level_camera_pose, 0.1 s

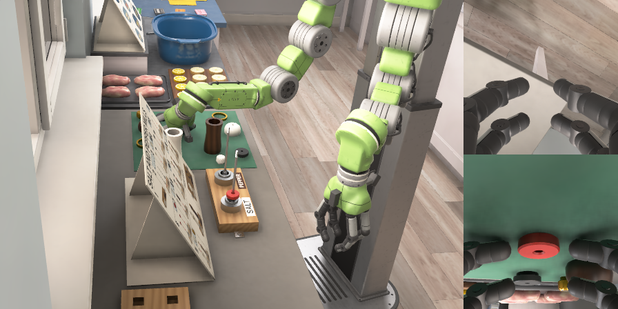R -133 871 1578, -34 75 56, -86 0 -51, 45, tips 18 -30 130, 18 30 130, -18 31 131, -18 -31 130. L 284 743 926, 0 100 0, 60 0 -80, 21, tips 18 18 147, 18 -18 147, -18 -18 146, -18 18 147. Base. Camera 887, 4 51 86, 100 -8 0
R467718645466575556414500449045t500500500i500500500m500500500r500500500 L571686481500600500560500420021t500500500i500500500m500500500r500500500 B500500500

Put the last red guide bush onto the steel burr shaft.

R467719645466575556414500449046t500500501i500501501r500499500 L571686481501600500560500420021i500500499m500501500
